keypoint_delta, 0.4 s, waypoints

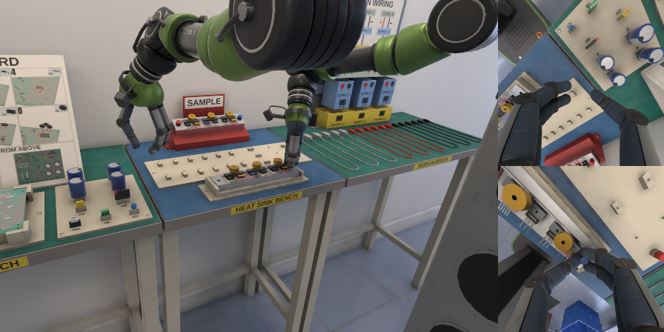R 136 348 765, 0 100 1, 16 -1 99, 2, tips 0 -9 144, 12 9 146, -12 10 145. L -204 279 655, 0 100 0, -96 0 28, 28, tips 0 23 146, 12 -22 146, -12 -22 147. Base. Camera 392, 3 43 90, 100 -7 0

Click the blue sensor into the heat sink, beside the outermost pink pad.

R500496500501500504499500496t500513494i500490496m500490496 L500500500496499501505499498t500500500i500500500m500500500 B499500500
